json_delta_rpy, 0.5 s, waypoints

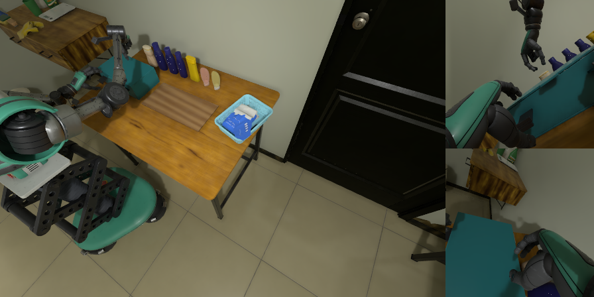R 670 79 872, 4 11 -99, 60 79 11, 31, tips 15 24 125, 24 70 126, 6 69 125, -10 40 66, -21 39 60. L 509 192 792, 79 -7 -62, -61 7 -79, 80, tips 15 1 124, 24 -94 125, 7 -94 125, -10 -40 66, -21 -39 60. Base. Camera 47 -903 1528, 43 30 -86, 47 -88 -7

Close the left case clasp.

{"right": {"position": {"x": 0.2, "y": 7.0, "z": -23.4}, "rotation": {"roll": -1.2, "pitch": -1.5, "yaw": 1.3}, "thumb": {"thumb_x": 0.1, "thumb_y": -0.2, "thumb_z": 0.0}, "index": {"index_x": 0.0, "index_y": -0.1, "index_z": 0.0}, "middle": {"middle_x": 0.0, "middle_y": 0.3, "middle_z": 0.1}, "ring": {"ring_x": -0.4, "ring_y": 0.0, "ring_z": -0.7}, "little": {"little_x": 0.5, "little_y": -0.5, "little_z": -0.6}}, "left": {"position": {"x": 1.9, "y": 4.1, "z": -0.7}, "thumb": {"thumb_x": 0.1, "thumb_y": 0.0, "thumb_z": 0.0}, "index": {"index_x": 0.0, "index_y": -0.2, "index_z": 0.0}, "middle": {"middle_x": -0.1, "middle_y": -0.2, "middle_z": 0.0}, "ring": {"ring_x": -0.2, "ring_y": 0.1, "ring_z": 0.6}, "little": {"little_x": -0.5, "little_y": -0.1, "little_z": 0.3}}, "base": {"forward": 0.0, "left": -0.1, "turn_left": 0.0}}
